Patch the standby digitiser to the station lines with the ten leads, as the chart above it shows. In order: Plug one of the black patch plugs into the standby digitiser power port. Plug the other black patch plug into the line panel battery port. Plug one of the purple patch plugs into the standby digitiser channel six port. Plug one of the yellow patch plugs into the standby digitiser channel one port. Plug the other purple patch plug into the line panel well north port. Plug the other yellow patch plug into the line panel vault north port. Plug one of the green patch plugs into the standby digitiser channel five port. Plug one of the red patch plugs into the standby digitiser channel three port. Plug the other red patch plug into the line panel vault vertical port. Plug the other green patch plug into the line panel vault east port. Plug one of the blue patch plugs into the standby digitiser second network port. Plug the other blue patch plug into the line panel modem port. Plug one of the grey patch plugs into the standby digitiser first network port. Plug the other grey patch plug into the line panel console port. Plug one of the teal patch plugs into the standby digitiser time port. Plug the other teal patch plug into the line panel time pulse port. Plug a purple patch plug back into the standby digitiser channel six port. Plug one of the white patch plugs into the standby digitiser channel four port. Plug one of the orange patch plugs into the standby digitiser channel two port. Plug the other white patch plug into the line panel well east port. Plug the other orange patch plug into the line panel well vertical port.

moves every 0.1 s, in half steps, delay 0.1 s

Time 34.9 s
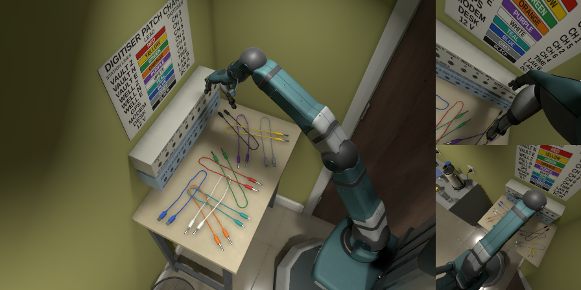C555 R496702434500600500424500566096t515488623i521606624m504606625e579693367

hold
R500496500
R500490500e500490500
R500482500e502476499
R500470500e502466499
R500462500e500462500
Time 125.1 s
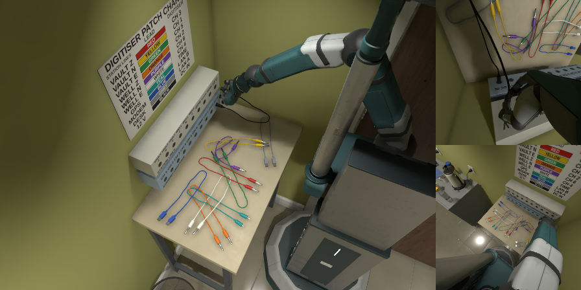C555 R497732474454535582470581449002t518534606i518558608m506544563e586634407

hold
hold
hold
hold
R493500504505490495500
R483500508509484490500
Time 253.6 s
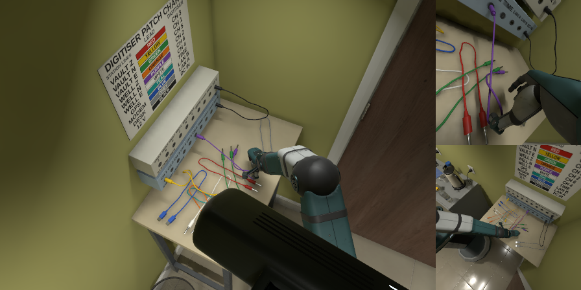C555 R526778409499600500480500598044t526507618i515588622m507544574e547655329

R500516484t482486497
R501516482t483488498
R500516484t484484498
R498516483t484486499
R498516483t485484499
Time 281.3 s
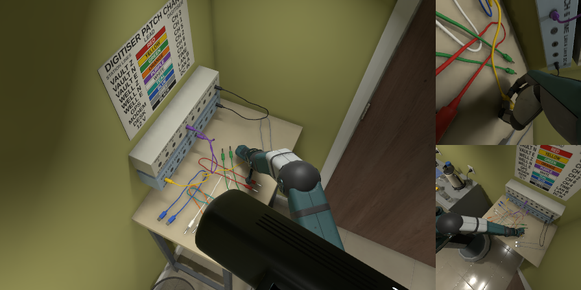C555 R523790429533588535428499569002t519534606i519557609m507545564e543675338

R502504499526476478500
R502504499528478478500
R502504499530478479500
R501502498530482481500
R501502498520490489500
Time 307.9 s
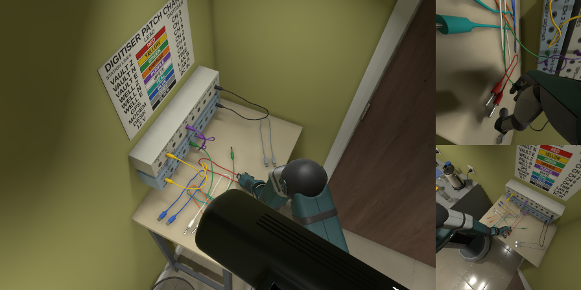C555 R525784398535571561413500550025t517519606i516574608m506544575e541660330

R500518500
R500518500
R500516500
R501516502
R505510514500502500500
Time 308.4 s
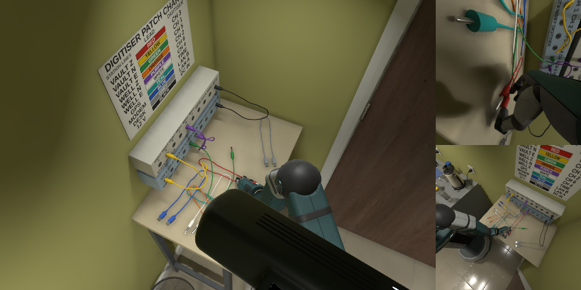C555 R525790398535568564412500548025t517519606i516574608m506544575e540665333

R508504525
R509500529500504500500
R509498529
R508498531500504500500
R510500532500504500500
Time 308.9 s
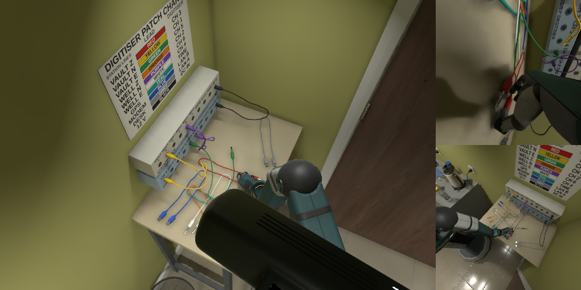C555 R527790405537568563413500550025t517519606i516574608m506544575e542668335

R510500532500504500500
R509496529
R503484513
R501472498497502503500
R510474494487516517500
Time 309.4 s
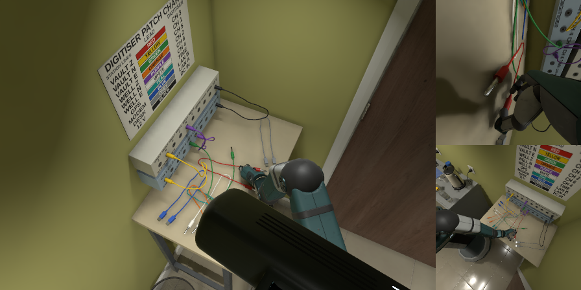C555 R529789412538568562415500552025t517519606i516574608m506544575e543668335

R519482499477530531500
R520488501473538539500
R520490501473542539500
R522488502474542537500
R523488500474544535500
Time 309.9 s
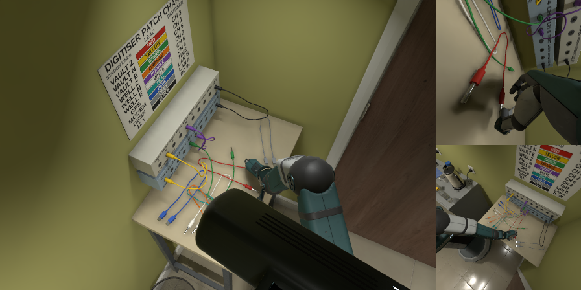C555 R533785410530588537434491574025t517519606i516574608m506544575e547661332

R521488499476544535500
R521488499476546535500
R521488499477548533500
R520488501478544529500
R514494502487528517500
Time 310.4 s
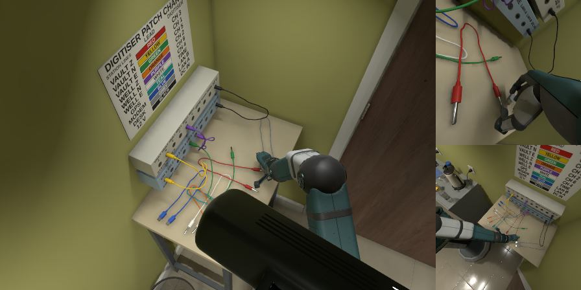C555 R538782409505600504479497598025t517519606i516574608m506544575e552657330

hold
hold
R501500498500500500500t500505500i500495500
hold
hold
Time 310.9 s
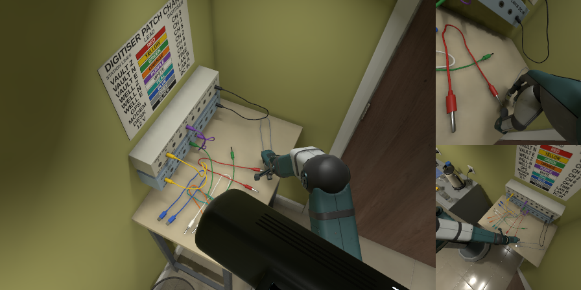C555 R539782408500600500487500599024t517520606i516574608m506544575e553657330

Ri500495500
Rt500502500
Rt500502500i500497500
Rt501503500
Rt500499500i500498500
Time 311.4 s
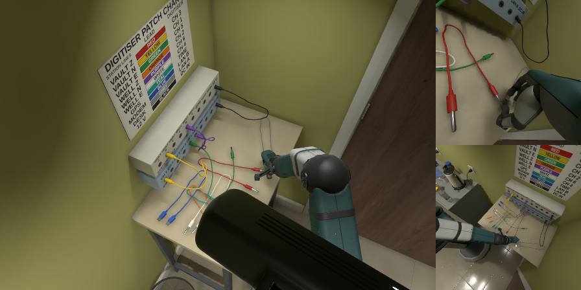C555 R539782408500600500487500599014t517526607i517567608m506544574e553657330

Rt501502499i501495499m500500498
Rt500500499i500498499m501500500
Rt500504499i500497499m500500498
Rt500501500i500502500m500500501
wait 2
R485508511501516513500
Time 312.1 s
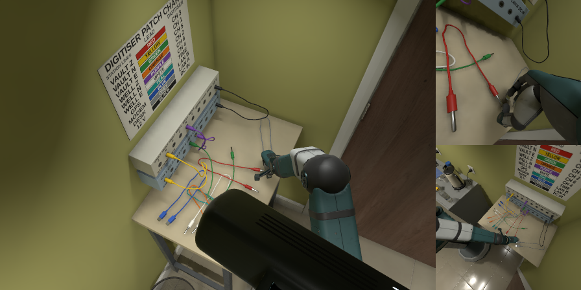C555 R539782408500600500487500599011t517528606i518565607m506543574e553657330

R468518521499530527500
R461524523500534531500
R462524519500534531500
R479522511501522519500
R493522504500506506500
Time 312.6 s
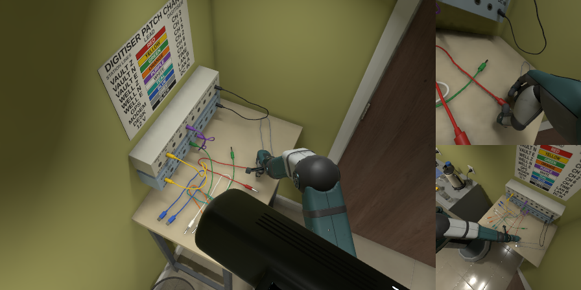C555 R530787413477597503513500599012t517528606i518566607m506544574e550663334

R498524499
R500520500
R501512498
hold
hold
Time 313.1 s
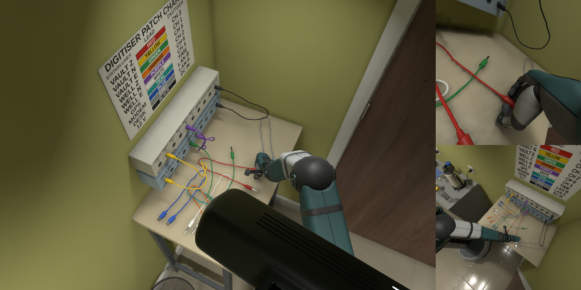C555 R529792413476597503514500599012t517528606i518566607m506544574e549667336

R500500500
Rt500504501i500496501
hold
Rt500504500i500495500
Rt500503500i500494500
hold
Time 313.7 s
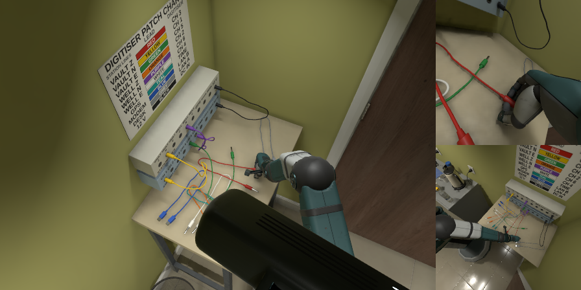C555 R529792413476597503514500599005t517532606i518561608m506543574e549667336

Rt500502500i501495500
Rt500499499i500499499
Rt501501498i501497497m500500499
Rt501503497i501496496m500500497
Rt501504498
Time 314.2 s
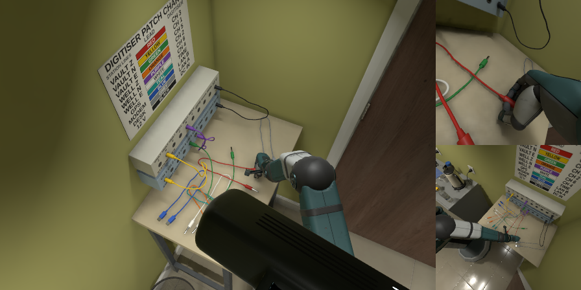C555 R529792413476597503514500599003t518532606i519558607m506543574e549667336

Rt500505498i500495498m500500497
Ri501495499m500500497
Rm500500497
Ri501494498m500500497
Rm500500497
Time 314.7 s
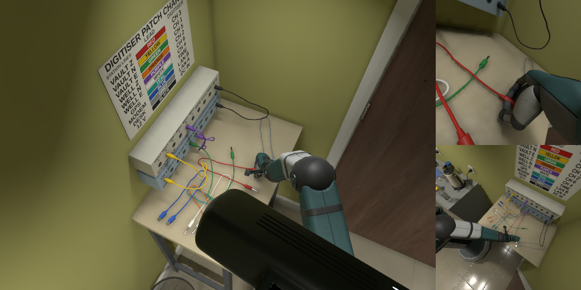C555 R529792413476597503514500599001t518534606i519558608m506544568e549667336

hold
Rm500500497
R502500501501498498500
R500500500501486490500
R499498502499472479500m500501498
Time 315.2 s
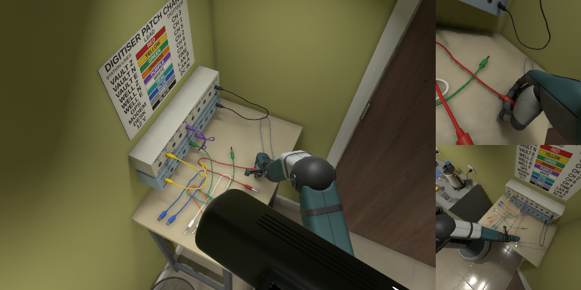C555 R529792413478597503512500599001t518534606i518558608m506544565e549667336

R499498502500466475500
R500498500500466475500
R500498500503466474500
R500500500505464474500
R498500501507464475500
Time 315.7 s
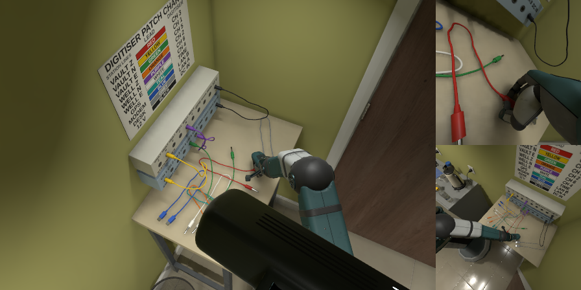C555 R530791414501600501480499598002t518534606i518558608m506545563e548667336

R498500499506466477500
R500500500508466475500
R500500500512466476500
R498500499514466477500
R498502499514468477500
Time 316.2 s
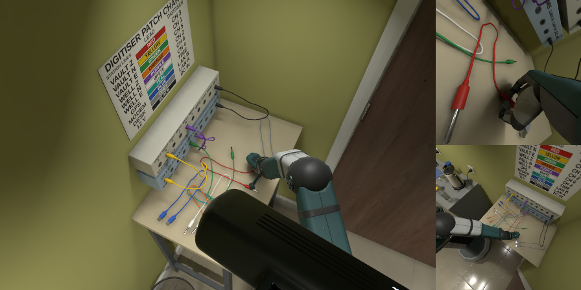C555 R531791414522596514449499586002t518534606i518558608m506545563e547667335

R500502500516468477500
R501502498521470476500
R501502498523472477500
R501502498523472477500
R501502498526474478500
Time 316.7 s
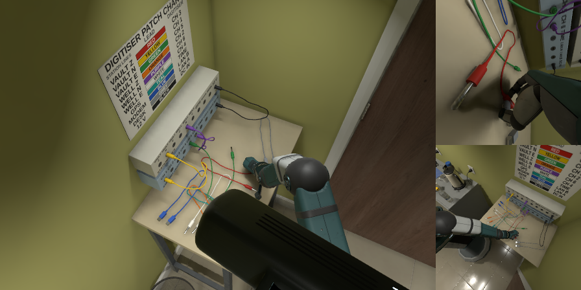C555 R531790415535585539426499567002t518534606i518558608m506545563e545667335

R501502498528476478500
R501502498530478479500
R501504498530482479500
R501502498518488486500
hold
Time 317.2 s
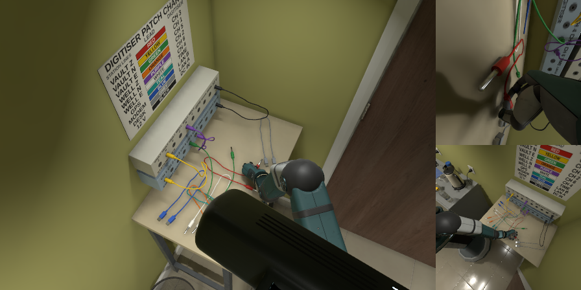C555 R531790416540563566414500551002t518534606i518558608m506545563e544671337

R502502501502500501500
hold
hold
R500500500t500505498i502492495
Rt500510495i503487492m500500501
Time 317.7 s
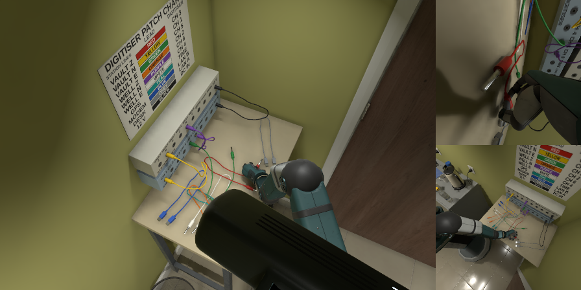C555 R531790416540562567414500551002t518534606i518558608m506545563e544672337

Rt501515492i504484489
hold
Rt501516491i504483489m500500499
hold
R502498499
R509480496496502501500
